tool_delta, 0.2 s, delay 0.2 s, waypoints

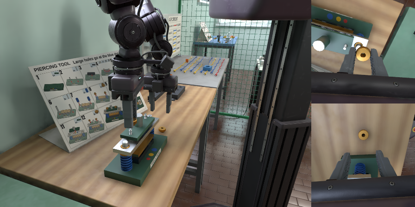R 18 322 718, 0 100 0, 95 0 -31, 48. L -60 245 480, 0 100 0, -16 0 -99, 27. Base. Camera 427, 0 39 92, 100 0 0

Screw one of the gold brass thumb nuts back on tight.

R521501534500500453500 L487458490500500499473 B500500500
